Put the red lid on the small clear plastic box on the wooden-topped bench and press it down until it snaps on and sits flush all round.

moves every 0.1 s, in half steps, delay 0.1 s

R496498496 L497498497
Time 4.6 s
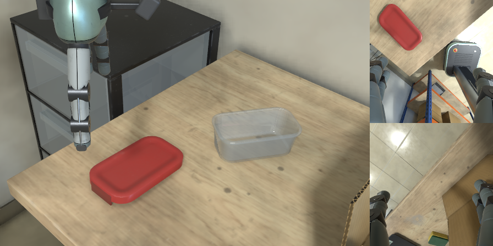C538 R559585263500600500494500600126t500425646i512574647m488574647e492550227 L475574356500600500506500400126t500575645i512426647m488426647e400534375

R496504496e500508500 L497504497
R496518496e500520500 L499518499e503518500
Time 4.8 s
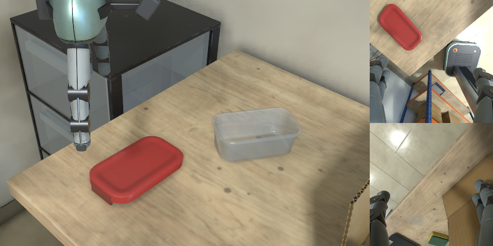C538 R559585263500600500494500600126t500425646i512574647m488574647e492550227 L475574356500600500506500400126t500575645i512426647m488426647e400535375

R497536497e500536500 L499534499e503536500
R497548497e497538500 L499546499e503550505
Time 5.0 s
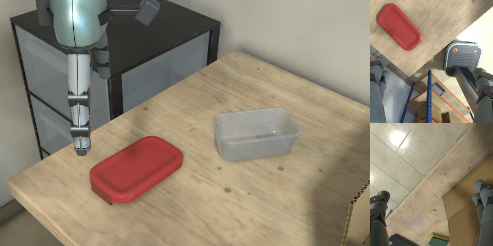C538 R559589263500600500494500600126t500425646i512574647m488574647e492554227 L475578356500600500506500400126t500575645i512426647m488426647e400539376

R496550499e494534500 L499548499e505554507
R494542498e497540500 L497544497e501546501
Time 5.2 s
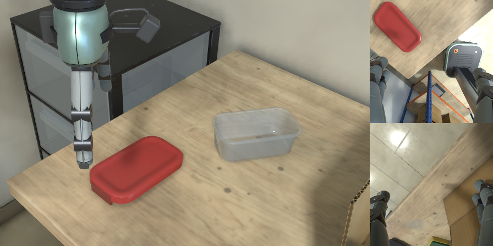C538 R559594263500600500494500600126t500425646i512574647m488574647e492557227 L475583356500600500506500400126t500575645i512426647m488426647e401544376

R494532498e504554501 L497532497e498528490
R496514496e506538500 Le498510487
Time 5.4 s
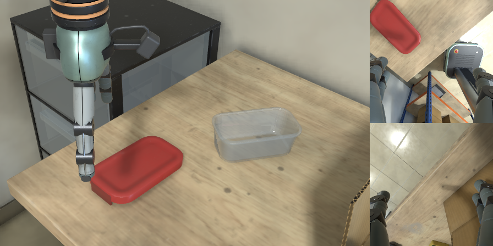C538 R559598263500600500494500600126t500425646i512574647m488574647e492562227 L475587356500600500506500400126t500575645i512426647m488426647e400548376

R497504495
L497498497
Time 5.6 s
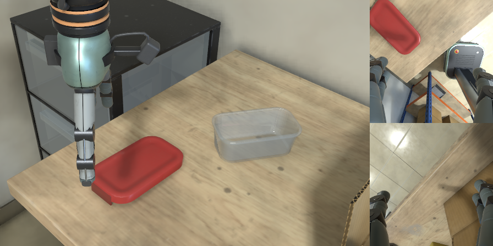C538 R559598263500600500494500600126t500425646i512574647m488574647e492564227 L475587356500600500506500400126t500575645i512426647m488426647e400548375

hold
hold
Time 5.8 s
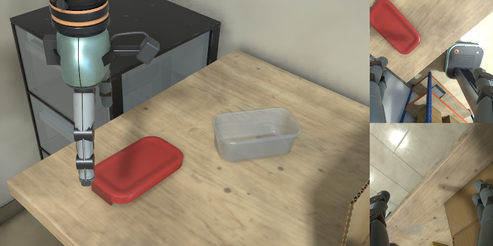C538 R559598263500600500494500600126t500425646i512574647m488574647e492564227 L475587356500600500506500400126t500575645i512426647m488426647e400548375

L508506521500488503500t500496500i500504500m500504500
L518516546499474507500t500495500i500505500m500505500
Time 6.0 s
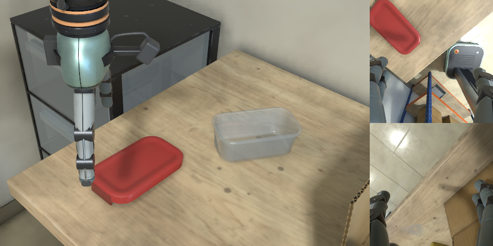C538 R559598263500600500494500600126t500425646i512574647m488574647e492564227 L475588357499600500509500400126t500574646i512427647m488427647e401549376

L531530573497460513500t500495500i500505500m500505500
L537538591497452516500t500496500i500504500m500504500
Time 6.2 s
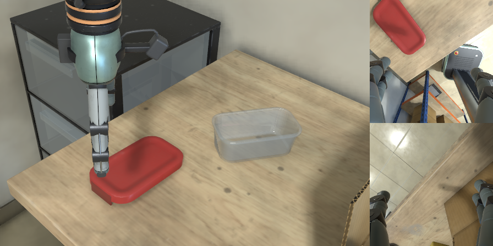C538 R559598263500600500494500600126t500425646i512574647m488574647e492564227 L478591364495600498522499402122t500570646i512431647m488431647e405552379

L540544600495446517500t500496500i500504500m500504500
R496498496 L538548596495446514500t500498501i500502501m500502501
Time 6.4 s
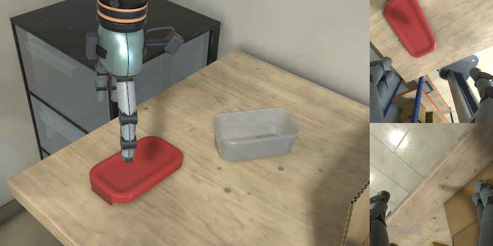C538 R559598263500600500494500600126t500425646i512574647m488574647e492564227 L483596375489599494540499409117t500568646i512434647m488434647e411554381

L535560587494446513500t500486503i500511502m500511502
L531572576494446513500t500498501i500502501m500502501
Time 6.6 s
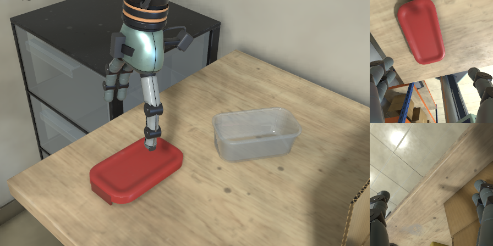C538 R559598263500600500494500600126t500425646i512574647m488574647e492564227 L487602384486598489557499418112t500565647i512436648m488436648e416556382

L520568550494456510500t500487502i500511502m500511502
L508552524498470506500t500506498i500496499m500496499
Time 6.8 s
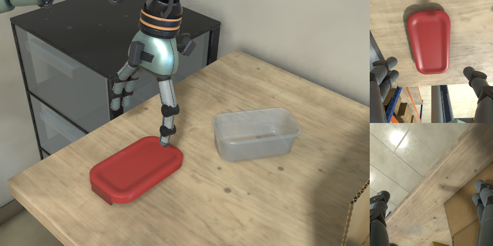C538 R559598263500600500494500600126t500425646i512574647m488574647e492564227 L489611391483597482572500431100t500558648i512441649m488441649e421557382

L500528506499484501500t500495500i500504500m500504500
L499508499t500508498i500493498m500493498
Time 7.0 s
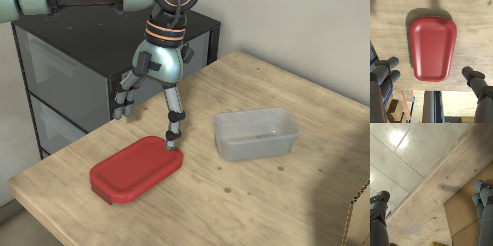C538 R559598263500600500494500600126t500425646i512574647m488574647e492564227 L489613392483597481575500434104t500561647i512440648m488440648e421560384

Lt500505498
hold
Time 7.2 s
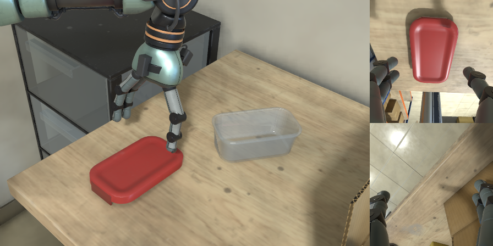C538 R559598263500600500494500600126t500425646i512574647m488574647e492564227 L489613392484597481575500434109t500563647i512437648m488437648e421560384

Lt500503499
hold
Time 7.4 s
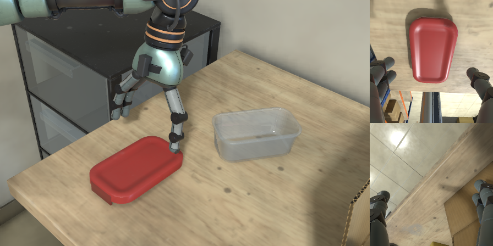C538 R559598263500600500494500600126t500425646i512574647m488574647e493564227 L490613392484597481575500434113t500566646i512435647m488435647e421560384

L496496496
L496494496
hold
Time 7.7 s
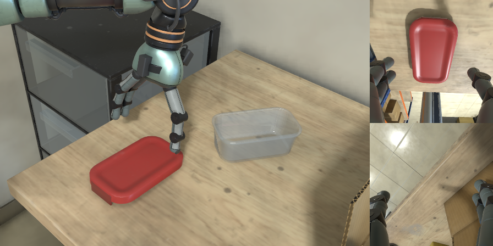C538 R559598263500600500494500600126t500425646i512574647m488574647e493564227 L489613391484597481575500434114t500566646i512435647m488435647e421560384

hold
hold
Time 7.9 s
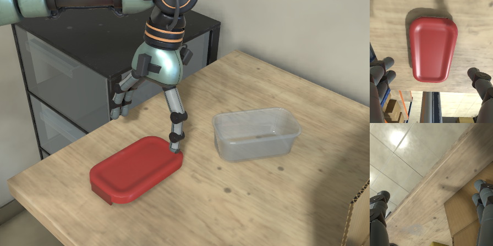C538 R559598263500600500494500600126t500425646i512574647m488574647e493564227 L489613391484597481575500434114t500566646i512435647m488435647e421560384

L497528497
L496558499
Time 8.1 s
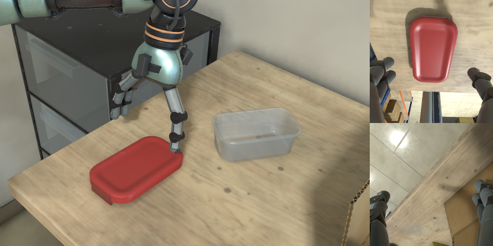C538 R559598263500600500494500600126t500425646i512574647m488574647e493564227 L489615391484597482575500434114t500566646i512435647m488435647e421562384

L496572499500502500500
L497568500t500494500i500503500m500503500
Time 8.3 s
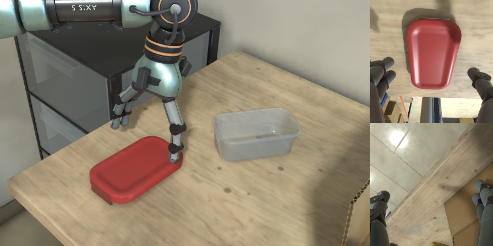C538 R559598263500600500494500600126t500425646i512574647m488574647e493564227 L489622391484597481575500434114t500566646i512435647m488435647e420569387

L498554496t500486500i500511500m500511500
L498534496
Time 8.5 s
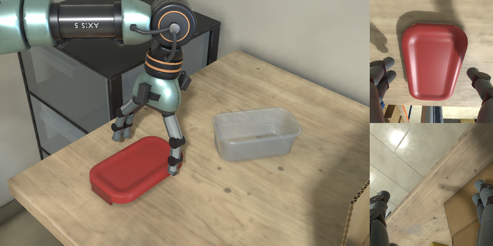C538 R559598263500600500494500600126t500425646i512574647m488574647e493564227 L489629391484597481575500433105t500561646i512439647m488439647e420574388

L497514497i500511500m500511500
L496504499t500501501i500499500m500499500
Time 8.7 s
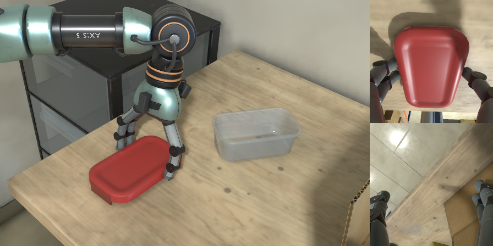C538 R559598263500600500494500600126t500425646i512574647m488574647e493564227 L489631391484597482575500433094t500555645i512444647m488444647e420576388

Lt500493502i500509501m500509501
Lt500476501i500520501m500520501
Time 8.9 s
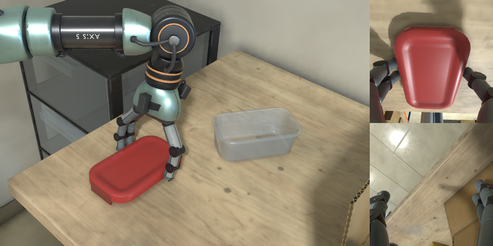C538 R559598263500600500494500600126t500425646i512574647m488574647e493565227 L489631391484597482575500433095t500556646i512444647m488444647e420576388

Lt500464497i500530499m500529499
hold
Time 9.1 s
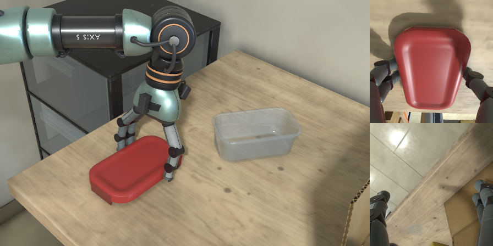C538 R559598263500600500494500600126t500425646i512574647m488574647e493565227 L489631391484597482575500433091t500554646i512446647m488447647e420576388

Lt500462494i500532497m500531497
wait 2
Lm500531497
L497494497
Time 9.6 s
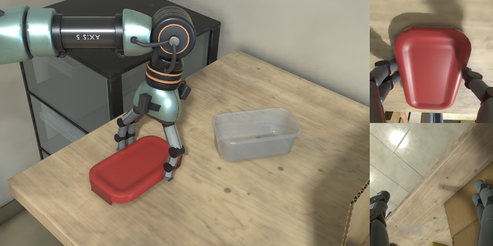C538 R559598263500600500494500600126t500425646i512574647m488574647e493565227 L489631391483597482575500433091t500554646i512446647m488447647e420576388

L497480497500496500500
L496462499500488500500
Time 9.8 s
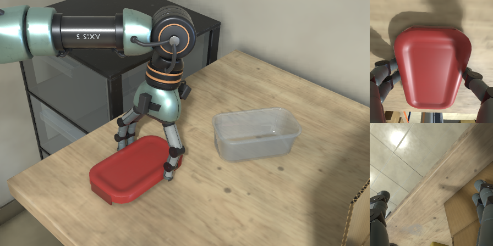C538 R559598263500600500494500600126t500425646i512574647m488574647e493565227 L489630391484597482575500434091t500555646i512447647m488447647e420575388

L497448500501468499500
L500442500503448500500
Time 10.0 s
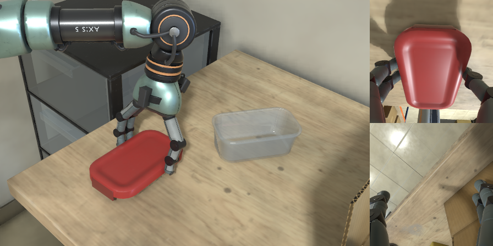C538 R559598263500600500494500600126t500425646i512574647m488574647e493565227 L490625392486597481581500442091t500555646i512447647m488447647e420573388

L504442501503436500500
L510444504503434503500
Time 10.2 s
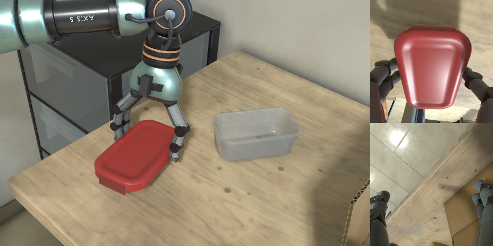C538 R559598263500600500494500600126t500425646i512574647m488574647e493565227 L490619392490597479592501461091t500555646i512447647m488447647e419572387

L517448505501432501500
L526450507503432503500
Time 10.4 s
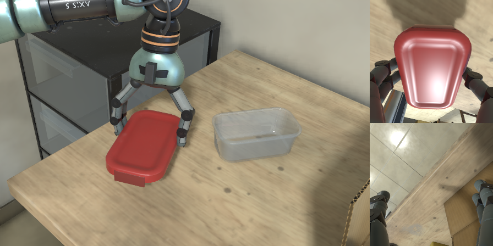C538 R559598263500600500494500600126t500425646i512574647m488574647e493565227 L492614393494597478599502484091t500555646i512447647m488447647e419566386

L533456508501434501500
L539464510503434503500
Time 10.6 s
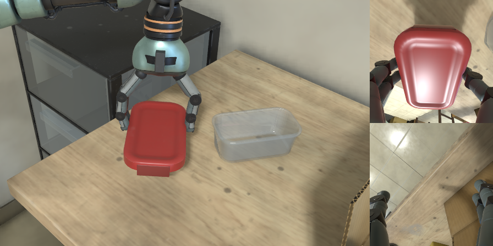C538 R559598263500600500494500600126t500425646i512574647m488574647e493565227 L496609394499598478600503509091t500555646i512447647m488447647e421560383

L543472512501434501500
Re497494500 L548478516501434501500
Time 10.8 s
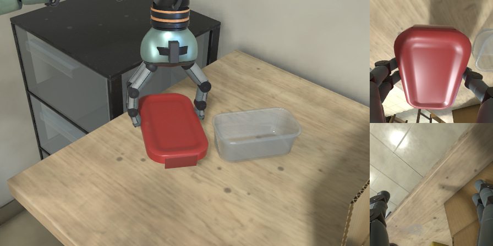C538 R559598263500600500494500600126t500425646i512574647m488574647e493565227 L501607395503598479595504532091t500555646i512447647m488447647e424554381

L550486515501434501500
L549492514503434503500
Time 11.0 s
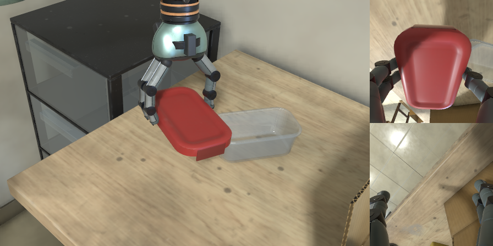C538 R559598263500600500494500600126t500425646i512574647m488574647e492564227 L506605397507598480584505553091t500555646i512447647m488447647e428550378

L550496513500434503500
L552496514500432503500
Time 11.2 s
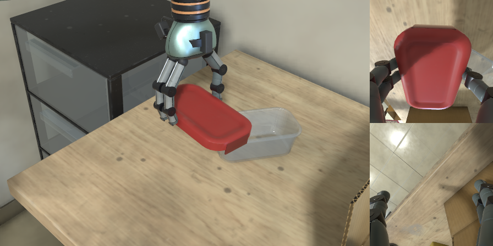C538 R559598263500600500494500600126t500425646i512574647m488574647e492564227 L512605399510598483569506572091t500555646i512447647m488447647e433548376

L550498515500434503500
L549498514501434501500
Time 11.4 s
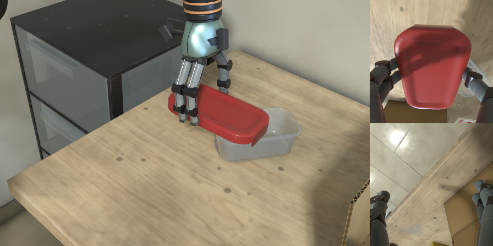C538 R559598263500600500494500600126t500425646i512574647m488574647e492564227 L518605401512598485550507586091t500555646i512447647m488447647e439546373

L550498513499434501500
L552498514499432501500
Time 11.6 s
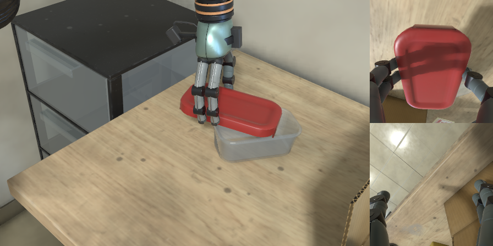C538 R559598263500600500494500600126t500425646i512574647m488574647e492564227 L523605402514598488528507596091t500555646i512447647m488447647e444546371

L552500514499434501500
L549500514499436501500
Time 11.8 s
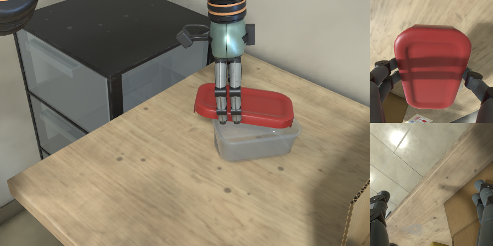C538 R559598263500600500494500600126t500425646i512574647m488574647e492564227 L529606404516598491504508600091t500555646i512447647m488447647e451546368

L539498510499448501500
L527496505500464500500
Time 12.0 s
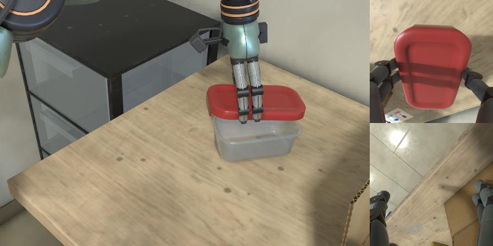C538 R559598263500600500494500600126t500425646i512574647m488574647e492564227 L533606406516599494484509598091t500555646i512447647m488447647e456548366

L513496501500482500500
L501496499501494499500
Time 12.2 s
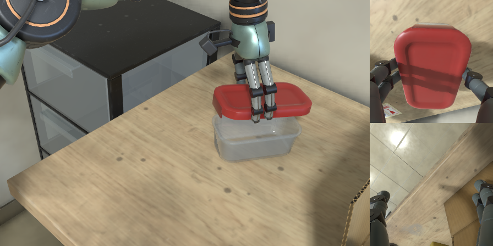C538 R559598263500600500494500600126t500425646i512574647m488574647e492564227 L535606406516599495476509597091t500555646i512447647m488447647e459549365

hold
hold
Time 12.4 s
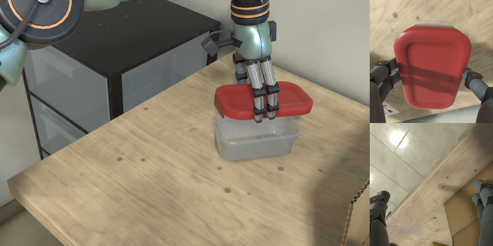C538 R559598263500600500494500600126t500425646i512574647m488574647e492564227 L535606406517598496476508597091t500555646i512447647m488447647e458548365

hold
hold
L497514497500502500500
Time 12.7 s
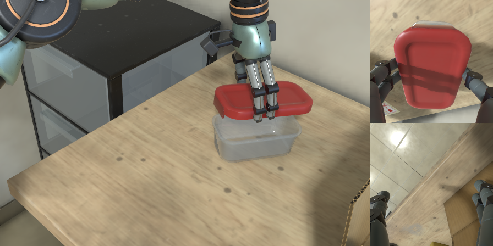C538 R559598263500600500494500600126t500425646i512574647m488574647e492564227 L535606406517598496476508597091t500555646i512447647m488447647e458548365

L494532498501504499500
L494540498
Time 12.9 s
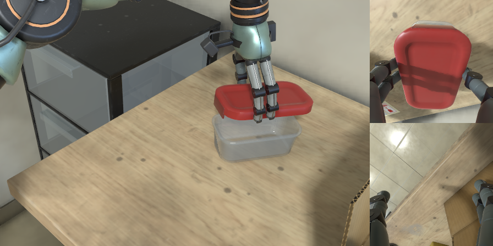C538 R559598263500600500494500600126t500425646i512574647m488574647e492564227 L535608406517598496477508597091t500555646i512447647m488447647e457549366

L496534499
L497528497
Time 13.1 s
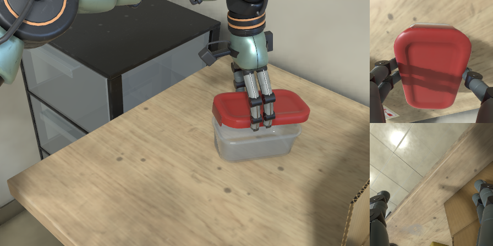C538 R559598263500600500494500600126t500425646i512574647m488574647e492564227 L535612406517598496478508597091t500555646i512447647m488447647e457549367

L496520496
L491510495
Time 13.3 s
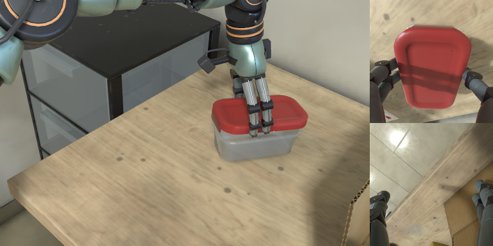C538 R559598263500600500494500600126t500425646i512574647m488574647e492564227 L535615406517598496478508597091t500555646i512447647m488447647e456550367

L487502494
L489498488
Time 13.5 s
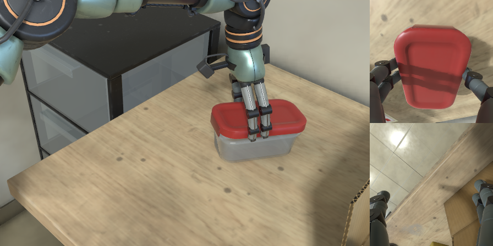C538 R559598263500600500494500600126t500425646i512574647m488574647e492564227 L534617406517598496478508597091t500555646i512447647m488447647e455549368

L495498485
L498500487504500498500
